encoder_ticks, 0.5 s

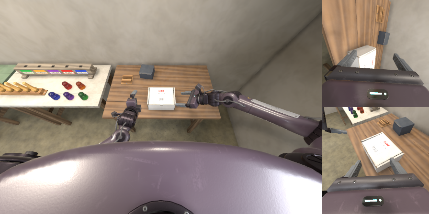R joints 42 64 -74 103 -21 10 -131, 489 -126 182, 35 74 -57, 90 -43 0, 85. L joints -10 37 -45 120 42 -42 -72, 469 155 191, 85 0 -53, 53 0 85, 110. Torso joints 859. Base. Head 0 62. Camera 118 -1 770, 47 0 -88, 0 -100 0
2520,2771,1202,3217,1805,2157,560,85,1933,2465,1536,3414,2524,1573,1230,110,859,0,0,2048,2049,2753

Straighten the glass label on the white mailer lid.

2519,2803,1208,3231,1803,2177,563,110,1934,2465,1536,3414,2524,1573,1229,110,859,0,0,2048,2050,2753
